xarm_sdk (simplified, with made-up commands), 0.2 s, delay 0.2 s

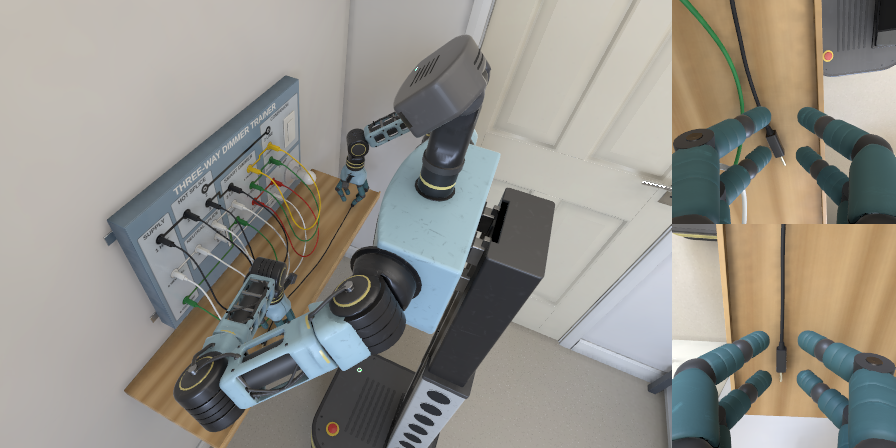R 352 -405 63, 1 1 -100, 100 7 1, 21, tips 19 -19 131, 19 18 131, -19 19 131, -19 -18 132. L 333 121 52, -1 0 -100, -99 14 1, 19, tips 19 18 131, 19 -18 131, -19 -18 131, -19 18 131. Base. Camera 2 545 1016, 26 -62 -74, -90 -43 5
right.set_servo_cartesian([351.8, -405.1, 63.3, 179.6, -0.7, 93.8])
right.set_gripper_position(158)
right.move_thumb(18.7, -18.6, 131.0)
right.move_index(18.6, 18.4, 131.2)
right.move_middle(-18.6, 18.5, 131.4)
right.move_ring(-18.6, -18.5, 131.5)
left.set_servo_cartesian([333.0, 121.0, 52.3, 179.7, 0.0, -98.1])
left.set_gripper_position(147)
left.move_thumb(18.7, 17.8, 130.8)
left.move_index(18.6, -17.7, 131.0)
left.move_middle(-18.6, -18.3, 131.5)
left.move_ring(-18.6, 18.1, 131.3)
base.move(0.0, 0.0, 0.0)

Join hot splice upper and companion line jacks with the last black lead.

right.set_servo_cartesian([350.0, -411.1, 47.1, 179.9, -0.1, 91.6])
right.set_gripper_position(156)
right.move_thumb(18.7, -18.4, 131.0)
right.move_index(18.6, 18.1, 130.5)
right.move_middle(-18.6, 18.4, 131.5)
right.move_ring(-18.6, -18.4, 131.5)
left.set_servo_cartesian([344.7, 123.3, 47.9, 180.1, 0.0, -98.2])
left.set_gripper_position(149)
left.move_thumb(18.7, 18.5, 130.9)
left.move_index(18.6, -18.2, 130.5)
left.move_ring(-18.6, 18.5, 131.8)
